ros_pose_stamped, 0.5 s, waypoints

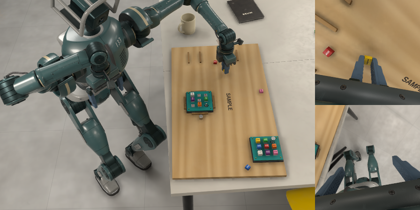R 322 -144 374, 0 0 -100, 0 -100 0, 110. L 324 508 47, 1 0 -100, 94 -34 0, 16. Base. Camera 1238 -591 1450, -53 38 -76, 66 75 -8
right_pose: {position: {x: 0.3217, y: -0.1440, z: 0.3735}, orientation: {x: -1.000, y: 0.000, z: 0.000, w: 0.001}}
right_gripper: {position: 0.1100}
left_pose: {position: {x: 0.3244, y: 0.5078, z: 0.0471}, orientation: {x: 0.819, y: 0.573, z: 0.002, w: 0.001}}
left_gripper: {position: 0.0164}
base: {forward: 0.0000, left: 0.0000, turn_left: 0.000}

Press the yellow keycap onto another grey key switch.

right_pose: {position: {x: 0.3217, y: -0.1441, z: 0.3735}, orientation: {x: -1.000, y: 0.000, z: 0.000, w: 0.001}}
left_pose: {position: {x: 0.3447, y: 0.4161, z: 0.0696}, orientation: {x: 0.596, y: 0.803, z: 0.004, w: 0.000}}
left_gripper: {position: 0.0005}
base: {forward: 0.0000, left: -0.0002, turn_left: 0.000}
